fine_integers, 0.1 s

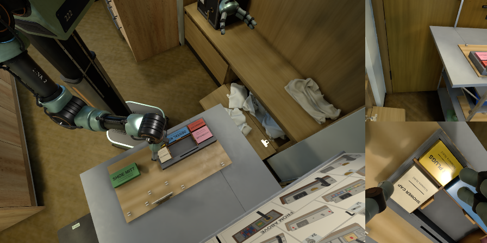R 427 -300 87, -6 0 -100, -6 100 0, 69, tips 0 -44 146, 12 43 147, -12 42 147. L 636 269 257, 54 -81 -20, -82 -57 6, 126, tips 0 75 145, 12 -74 147, -12 -74 147. Base. Camera 602 -469 830, -14 38 -91, 96 26 -4
42699,-30037,8684,899,-30795,43,6918,0,-4384,14554,1151,4261,14688,-1151,4227,14701,63586,26934,25690,18335,-9043,14406,12610,0,7514,14544,1152,-7410,14652,-1151,-7410,14652,0,0,0

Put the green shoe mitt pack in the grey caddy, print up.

39218,-34327,8611,4672,-30619,79,6996,0,-4449,14554,1152,4314,14689,-1152,4268,14702,63559,26885,25724,18342,-9051,14421,12610,0,7516,14544,1152,-7410,14652,-1151,-7410,14652,24,8,3
